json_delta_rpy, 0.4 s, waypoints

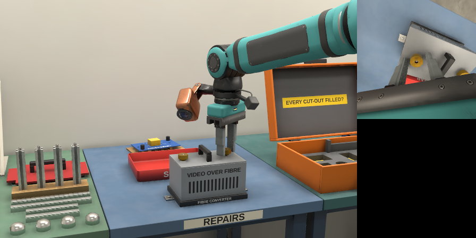R 569 57 119, 0 0 -100, -41 91 0, 38. Camera -357 670 454, 87 -45 -23, -46 -89 0

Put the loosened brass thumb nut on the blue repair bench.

{"arm": {"position": {"x": 0.0, "y": -0.1, "z": -0.2}, "rotation": {"roll": 0.2, "pitch": -0.3, "yaw": -18.2}}}
